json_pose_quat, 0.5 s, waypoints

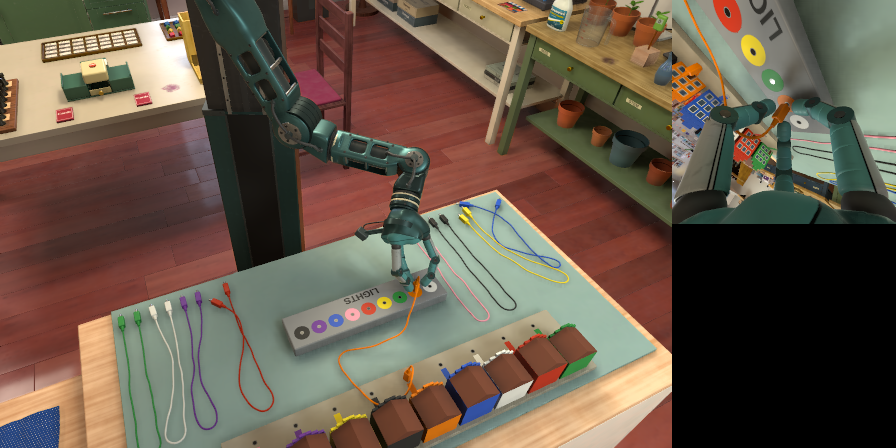R 367 404 912, 48 22 -85, -74 61 -27, 24, tips 0 -20 153, 17 10 152, -18 10 152. Base. Camera 1017 252 1708, -72 -1 -70, -2 100 0
{"arm": {"position": [0.367, 0.404, 0.912], "rotation": [0.275, -0.439, 0.855, -0.014], "gripper": 0.024, "thumb": [0.000, -0.020, 0.153], "index": [0.017, 0.010, 0.152], "middle": [-0.018, 0.010, 0.152]}, "base": [0.000, 0.000, 0.000]}

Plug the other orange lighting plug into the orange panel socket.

{"arm": {"position": [0.367, 0.404, 0.911], "gripper": 0.013, "thumb": [0.000, -0.014, 0.153], "index": [0.013, 0.008, 0.152], "middle": [-0.012, 0.007, 0.153]}}
